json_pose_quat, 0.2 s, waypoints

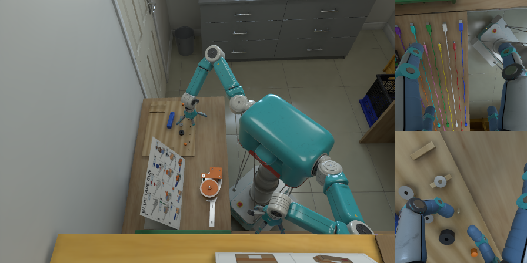R 192 -530 61, -1 1 -100, 42 91 0, 30, tips 0 -22 111, 96 0 108, 0 22 111, -96 0 108. L 390 234 305, 0 0 -100, 0 -100 0, 126, tips 0 73 123, 73 0 123, 0 -73 123, -73 0 123. Camera 773 310 1476, -33 -44 -83, -75 66 -5
{"right": {"position": [0.192, -0.530, 0.061], "rotation": [0.005, -0.214, -0.977, -0.002], "gripper": 0.030, "thumb": [0.000, -0.022, 0.111], "index": [0.096, 0.000, 0.108], "middle": [0.000, 0.022, 0.111], "ring": [-0.096, 0.000, 0.108]}, "left": {"position": [0.390, 0.234, 0.305], "rotation": [0.002, 1.000, 0.000, 0.001], "gripper": 0.126, "thumb": [0.000, 0.073, 0.123], "index": [0.073, 0.000, 0.123], "middle": [0.000, -0.073, 0.123], "ring": [-0.073, 0.000, 0.123]}}

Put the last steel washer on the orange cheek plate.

{"right": {"position": [0.174, -0.561, 0.050], "rotation": [0.005, -0.248, -0.969, -0.002], "index": [0.096, 0.000, 0.109], "ring": [-0.096, 0.000, 0.109]}}
